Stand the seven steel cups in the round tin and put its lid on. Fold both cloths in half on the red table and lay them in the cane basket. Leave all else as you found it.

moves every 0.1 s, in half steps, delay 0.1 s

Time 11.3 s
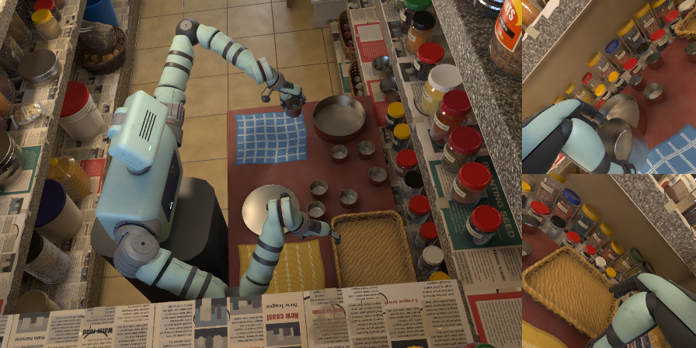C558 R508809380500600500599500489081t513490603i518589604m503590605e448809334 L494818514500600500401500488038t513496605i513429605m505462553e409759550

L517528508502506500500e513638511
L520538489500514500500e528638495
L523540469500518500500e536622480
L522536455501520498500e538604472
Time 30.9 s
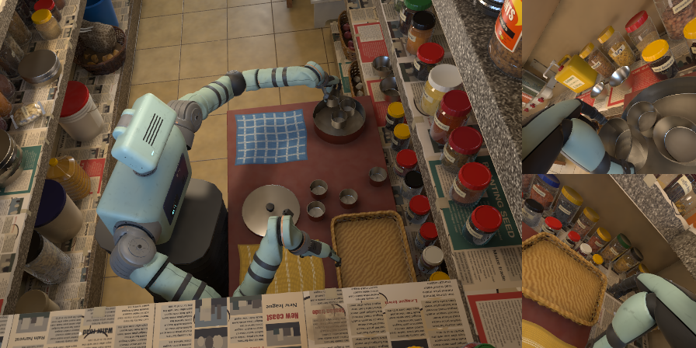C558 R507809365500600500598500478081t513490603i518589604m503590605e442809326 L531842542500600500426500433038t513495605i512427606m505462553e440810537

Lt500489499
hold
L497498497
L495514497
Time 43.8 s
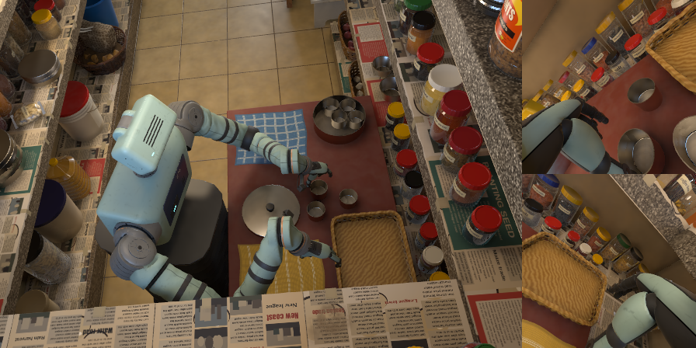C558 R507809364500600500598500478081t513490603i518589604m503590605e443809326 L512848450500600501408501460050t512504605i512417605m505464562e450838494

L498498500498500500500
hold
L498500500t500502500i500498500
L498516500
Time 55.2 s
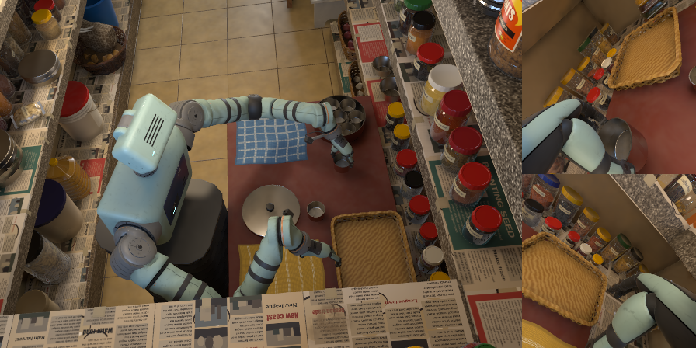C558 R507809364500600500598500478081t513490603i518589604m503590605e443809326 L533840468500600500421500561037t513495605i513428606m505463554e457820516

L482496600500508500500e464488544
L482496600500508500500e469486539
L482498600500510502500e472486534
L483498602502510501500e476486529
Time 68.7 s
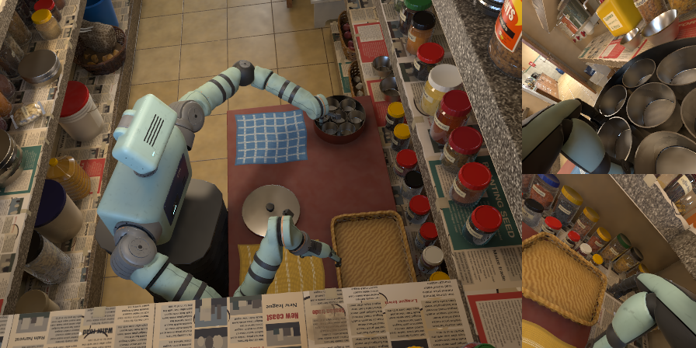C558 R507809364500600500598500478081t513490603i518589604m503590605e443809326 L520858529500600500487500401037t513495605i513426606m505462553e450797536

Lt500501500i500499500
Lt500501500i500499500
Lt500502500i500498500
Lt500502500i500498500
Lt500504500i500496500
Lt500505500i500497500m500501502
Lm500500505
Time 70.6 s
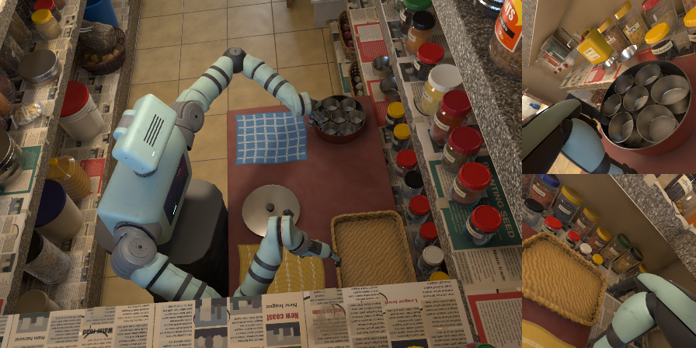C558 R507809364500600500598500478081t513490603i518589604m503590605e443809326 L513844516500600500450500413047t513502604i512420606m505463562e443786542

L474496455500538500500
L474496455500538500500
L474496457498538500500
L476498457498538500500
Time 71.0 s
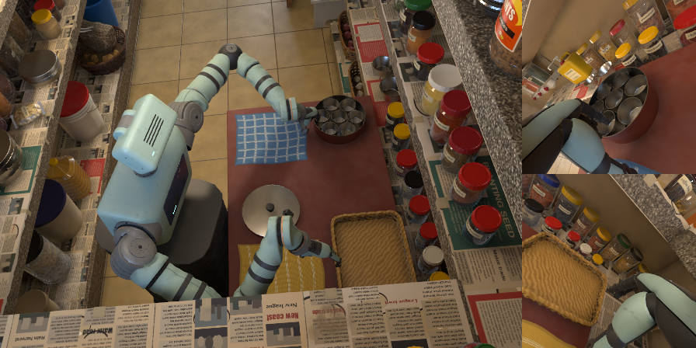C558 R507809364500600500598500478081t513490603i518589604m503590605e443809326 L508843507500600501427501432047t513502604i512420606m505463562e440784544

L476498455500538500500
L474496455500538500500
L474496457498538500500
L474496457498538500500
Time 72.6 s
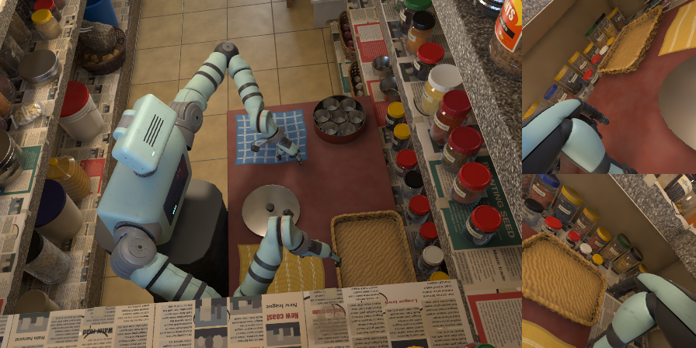C558 R507809364500600500598500478081t513490603i518589604m503590605e443809326 L487844469500600500409500540047t513502604i512420606m505463562e437783545

L474496457500538500500
L474496455500538500500
L474496455499538502500
L476496457498538500500
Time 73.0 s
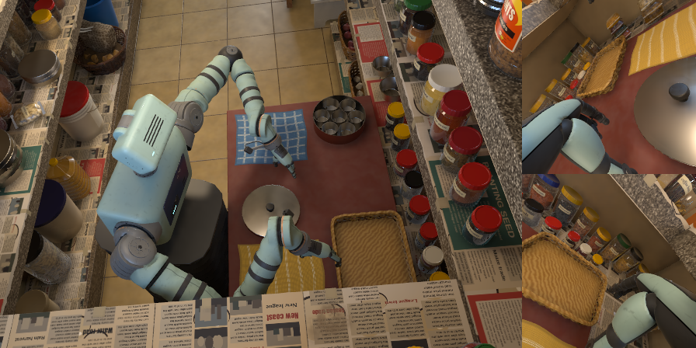C558 R507809364500600500598500478081t513490603i518589604m503590605e443809326 L482843459501600500424500565047t513502604i512420606m505463562e440787543

L476498455500538500500
L476498455500538500500
L474496457500538500500
L474496457500538500500
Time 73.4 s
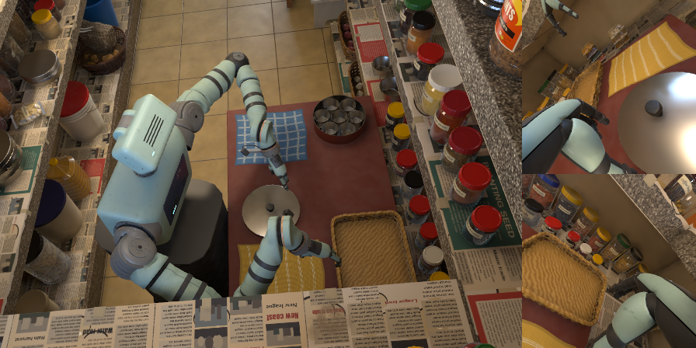C558 R507809364500600500598500478081t513490603i518589604m503590605e443809326 L478844449500600500446500584047t513502604i512420606m505463562e445791540

L476496455500538500500
L476498455500538500500
L474500457499538502500
L475506459499536502500e528532466
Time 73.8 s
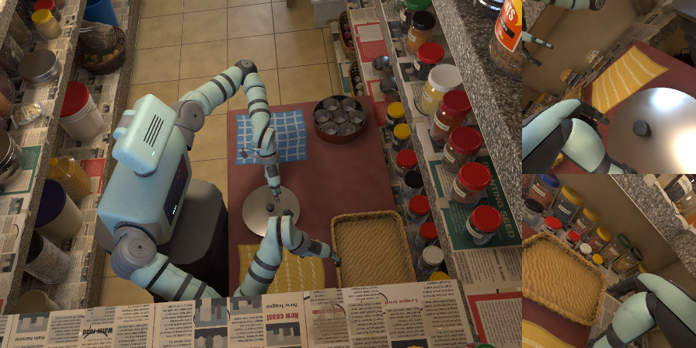C558 R507809364500600500598500478081t513490603i518589604m503590605e443809326 L472844440501600500473500596047t513502604i512420606m505463562e452796534

L481522468500528500500
L487536481500518500500
L494526491
hold
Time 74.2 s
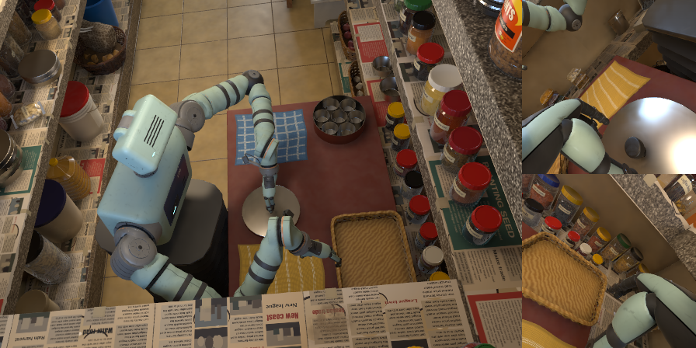C558 R507809364500600500598500478081t513490603i518589604m503590605e443809326 L469849433500600500494500600047t513502604i512420606m505463562e456803528

hold
hold
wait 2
L500498500
hold
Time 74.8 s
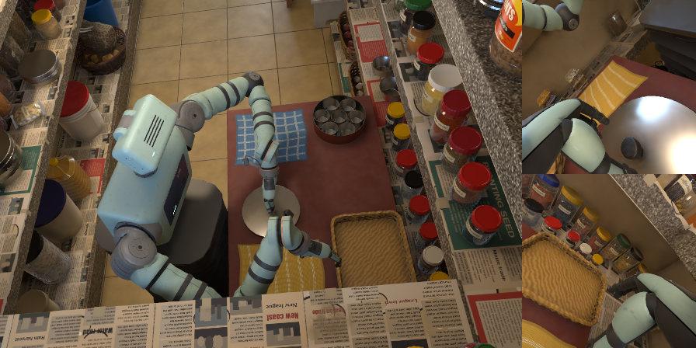C558 R507809364500600500598500478081t513490603i518589604m503590605e443809326 L469850433500600500495500600047t513502604i512420606m505463562e456804528

L498496500
hold
hold
L496516499t500497500i500501500
L494534500500502498500t500492500i500507500
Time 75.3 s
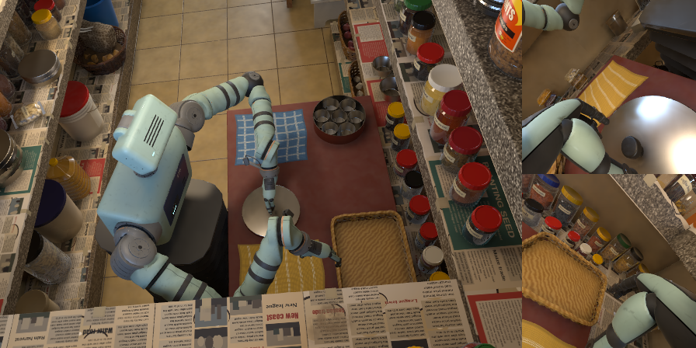C558 R507809364500600500598500478081t513490603i518589604m503590605e443809326 L469850433500600500495500600047t513502604i512420606m505463562e456804528

L494538500t500488500i500511500
L496532499t500489500i500510500
L496518499t500490500i500510500
Lt500499500i500501500
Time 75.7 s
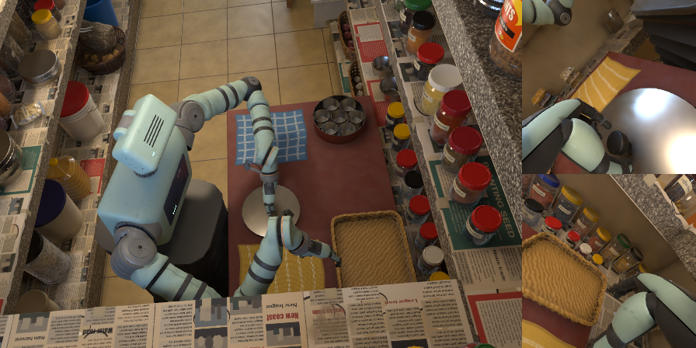C558 R507809364500600500598500478081t513490603i518589604m503590605e443809326 L468858433500600500496500600031t513490605i512430606m505463562e454809528

Lt500495499i501506499m500500498
Lt500499500i500503500m499500500
Lt500501500i500501500
Lt500496500i500505500
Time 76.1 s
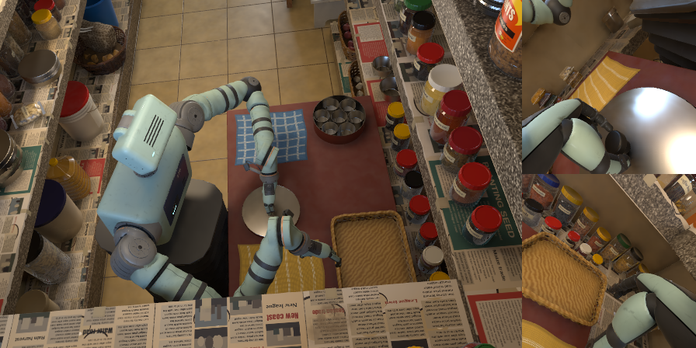C558 R507809364500600500598500478081t513490603i518589604m503590605e443809326 L468859433500600500496500600024t513487604i513436606m505463562e454809528

Lm500500501
Li500506500
Lt500496500i500505500
Lt500496500i500505500
Li500506500
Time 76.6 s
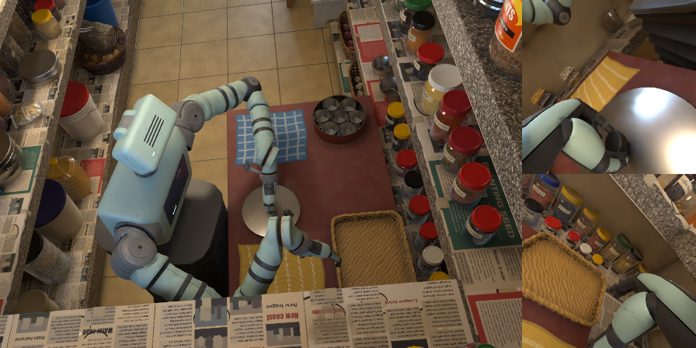C558 R507809364500600500598500478081t513490603i518589604m503590605e443809326 L468859433500600500496500600018t513482604i513441606m505463562e454809528

Lt500501500i500502500
Lt500490498i501512497m500500499
Lt502479494i503521492m500500497
Lt502472490i504527488
L500492500m500500497
L500466500t503472490i504526489m500500497
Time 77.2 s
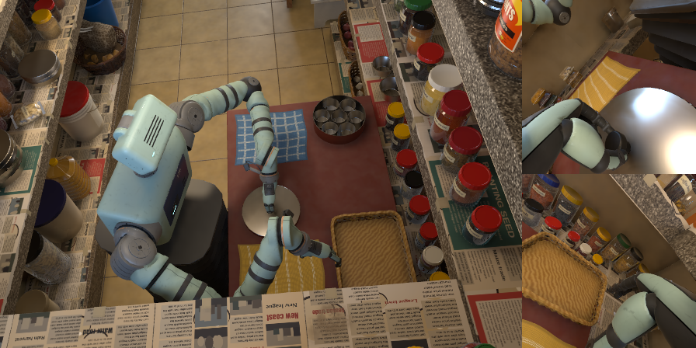C558 R507809364500600500598500478081t513490603i518589604m503590605e443809326 L468858433500600500495500600013t513480604i514445605m505463560e454809528

L500434502
L507412511500496500500i502527488m500500497
L517406525500490500500
L536430551500482502500
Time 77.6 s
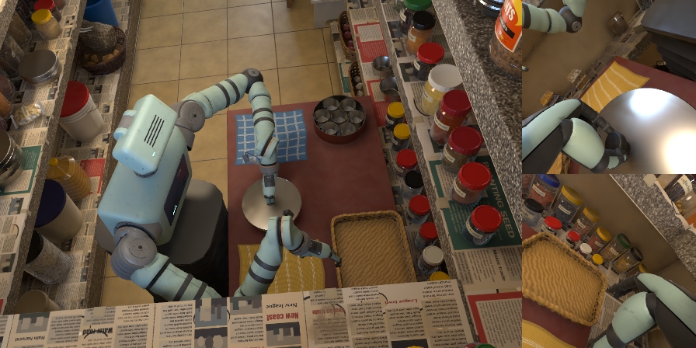C558 R507809364500600500598500478081t513490603i518589604m503590605e443809326 L470844435500600500493500600013t512480604i514445605m505463557e456801529

L552462573500472502500i503526488m500500498
L559484586500468500500
L562494587502466500500
L562498587502466500500t505472490m500499498
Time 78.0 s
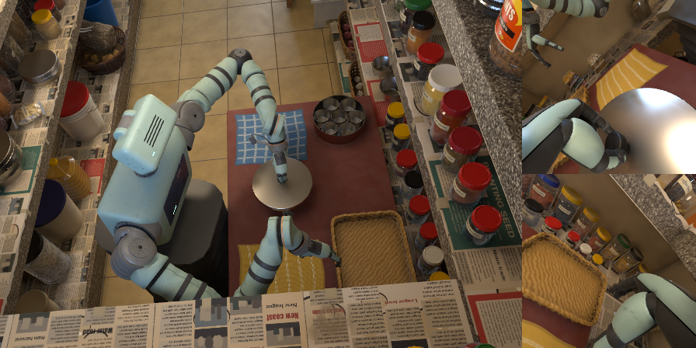C558 R507809364500600500598500478081t513490603i518589604m503590605e443809326 L482837451500600500473500596013t512480604i513445605m505463555e448785539

L562498587502466500500
L562496587501466498500
L562496587501466498500
L562496587502468500500
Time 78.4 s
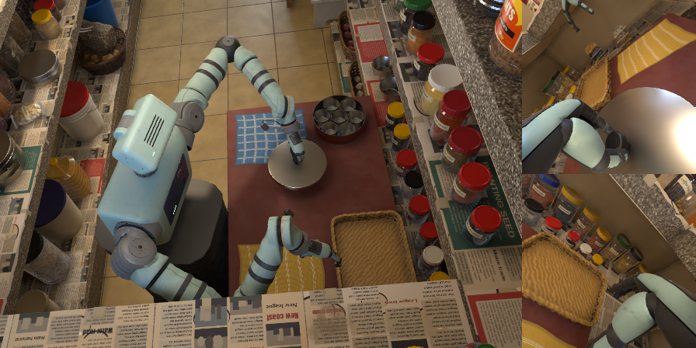C558 R507809364500600500598500478081t513490603i518589604m503590605e443809326 L496837471500600500449500586013t514480604i513445605m505462553e439775544

L560496588500468500500
L562496587500466500500
L559496584502466500500
L549494570502472500500
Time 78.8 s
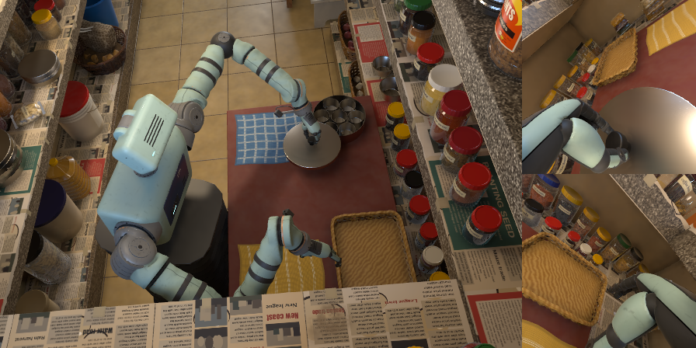C558 R507809364500600500598500478081t513490603i518589604m503590605e443809326 L510837490499600499429500570013t514480604i513445605m505462553e436771545

L536496551502480500500t501472489i505526489
L517496527501488498500
hold
hold
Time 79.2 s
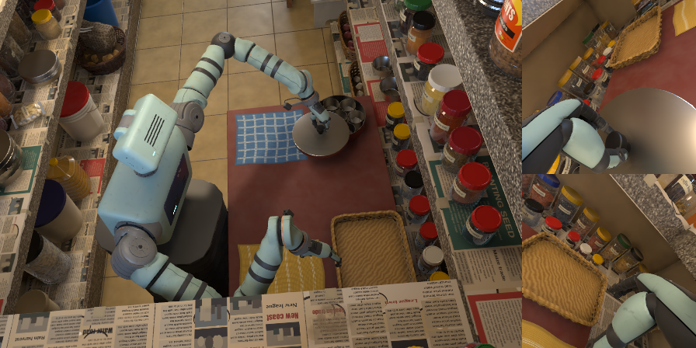C558 R507809365500600500598500478081t513490603i518589604m503590605e443809326 L517837500500600500420500561013t514479604i512445605m505462553e436772545

hold
hold
L500496498
L507496511
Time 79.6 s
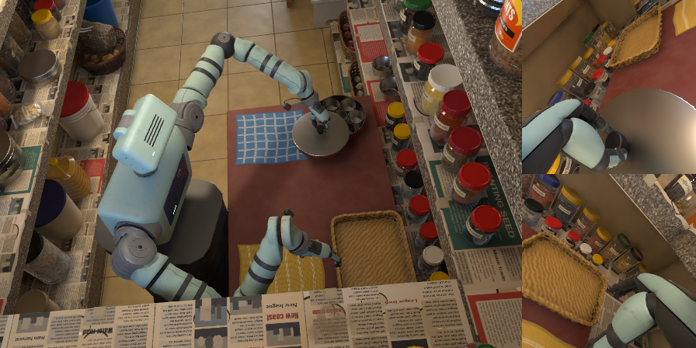C558 R507809364500600500598500478081t513490603i518589604m503590605e443809326 L517837500500600500420500561013t514479604i512445605m505462553e436772545

L520498530
L533500549
L543500563
L549500570
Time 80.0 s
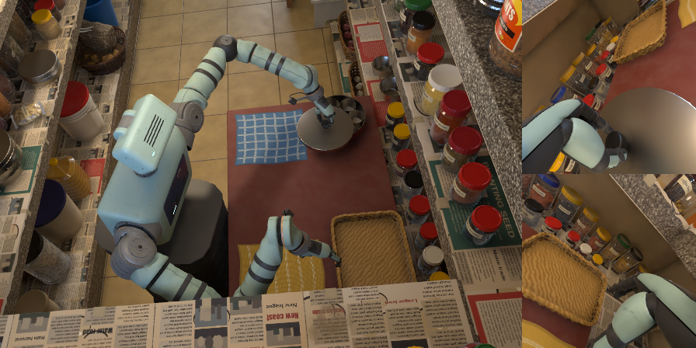C558 R507809364500600500598500478081t513490603i518589604m503590605e443809326 L523838508500600500421500561013t514479604i512445605m505462553e438775545

L550500572
L546504567502500500500
L540510558
L526516539
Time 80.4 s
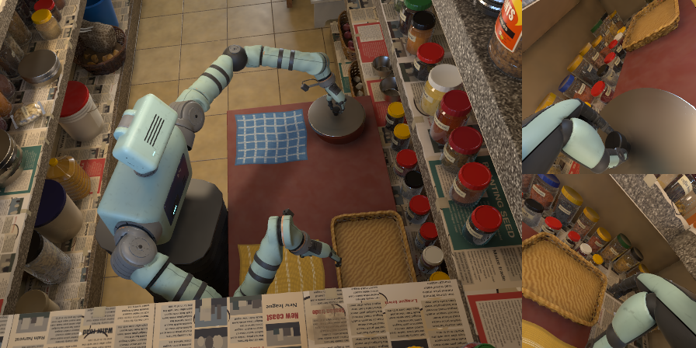C558 R507809365500600500598500478081t513490603i518589604m503590605e443809326 L534840523499600499421500561013t513479604i512445605m505462553e444784542

L510520516502500500500
L499522502
L496522499
L496514499t501473490i505527488
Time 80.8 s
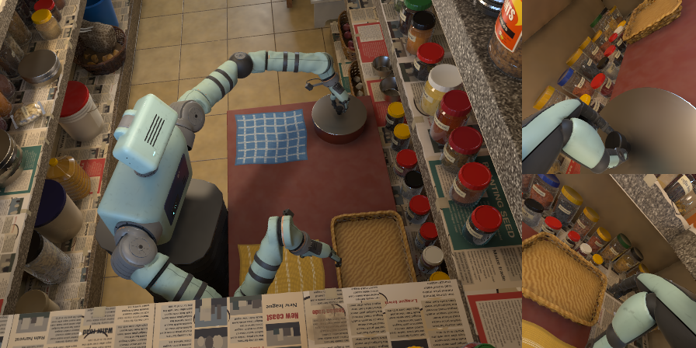C558 R507809364500600500598500478081t513490603i518589604m503590605e443809326 L537846527499600500421500561013t513479604i512445605m505462553e448790539

L497504497
hold
hold
hold
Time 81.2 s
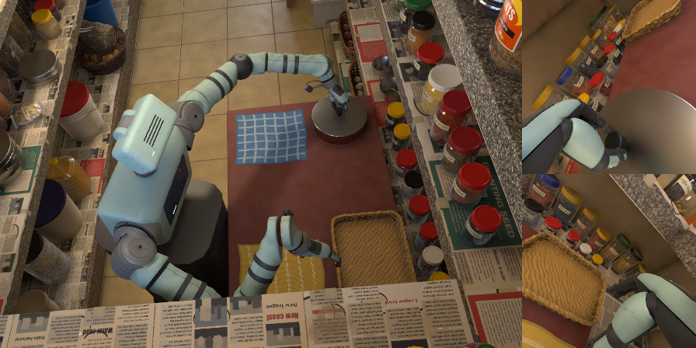C558 R507809364500600500598500478081t513490603i518589604m503590605e443809326 L537847527500600500421500561013t513479604i513445605m505462553e448791538

L498496499
hold
hold
hold
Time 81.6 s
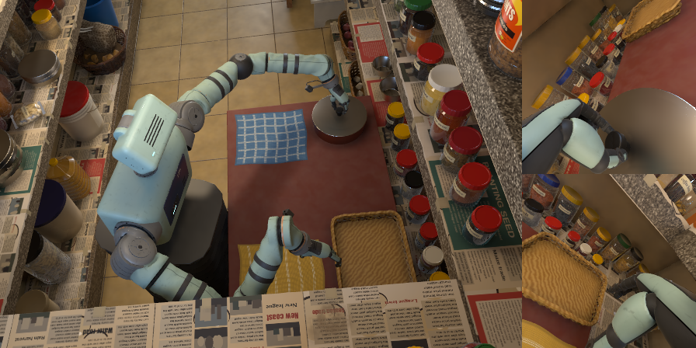C558 R507809364500600500598500478081t513490603i518589604m503590605e443809326 L537847527500600500421500561013t513479604i513445605m505462553e448791538

L498494499
hold
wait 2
L497496497t501480494i503520493
Lt500494499i500506499
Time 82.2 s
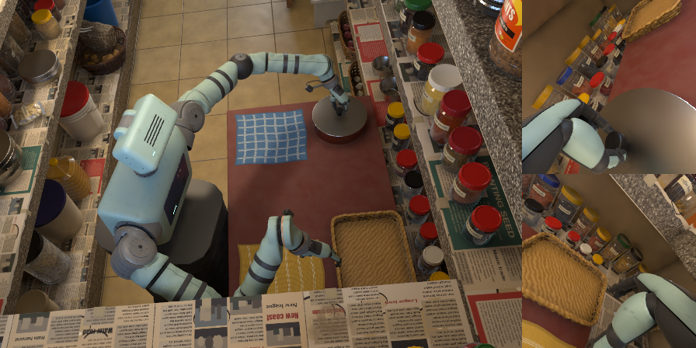C558 R507809364500600500598500478081t513490603i518589604m503590605e443809326 L537847527500600500421500561013t512479604i513445605m505462553e448791538

Lt500501500i500499500
Lt500501500i500499500
Lt500501500i500498500
Lt500502500i500498500
Lt500505500i500494500m500501502
Lt501509500i500490500m500501505
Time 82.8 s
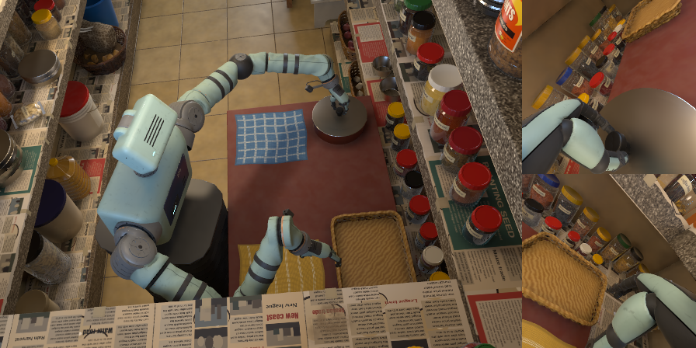C558 R507809364500600500598500478081t513490603i518589604m503590605e443809326 L537847526500600500421500561017t512482604i513441606m505462553e448791538

Lt501507500i500492500
Lt500504500m500500505
Lt500501500m500500505
hold
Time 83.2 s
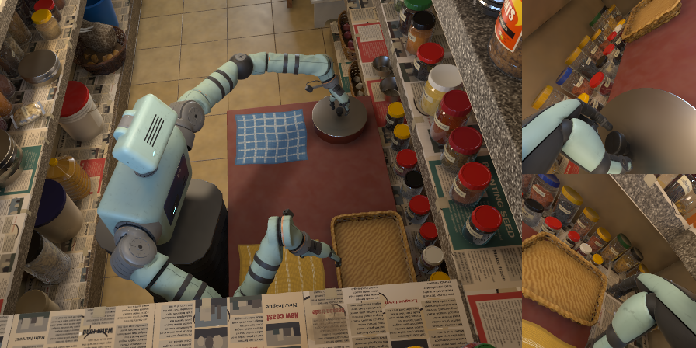C558 R507809364500600500598500478081t513490603i518589604m503590605e443809326 L537847526500600500421499561028t513489605i513433606m505463558e448791538

L496490499m500500503
L496468491
L492450475500498500500
L485454442502494500500
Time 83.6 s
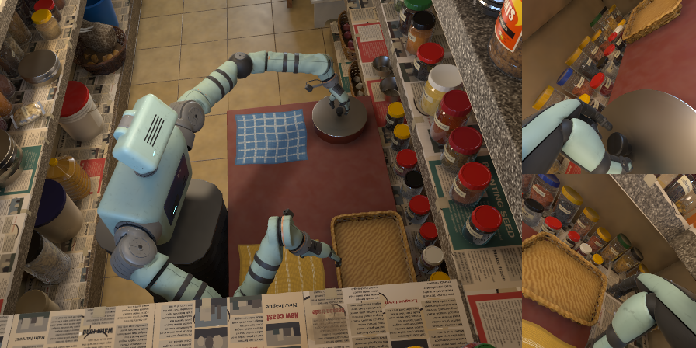C558 R507809364500600500598500478081t513490603i518589604m503590605e443809326 L537844526500600500421499561029t513490605i513432606m505463562e448789539

L479470412502490500500
L476484397500488498500
L475494393500490498500
L477498394500490500500
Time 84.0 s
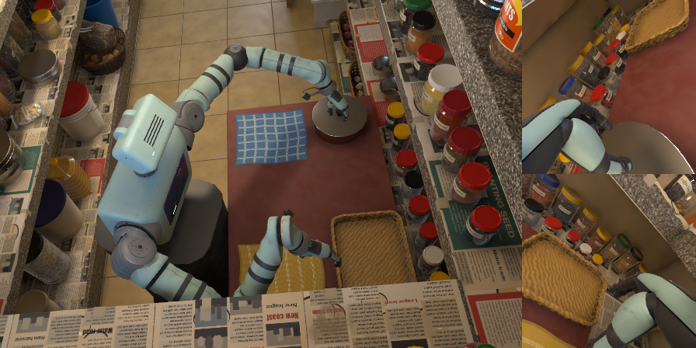C558 R507809364500600500598500478081t513490603i518589604m503590605e443809326 L533838509500600502417499555029t513490605i513432606m505463562e445782541

L477496394500488500500
L476496392500488500500
L475496395500490500500
L475496395500490500500
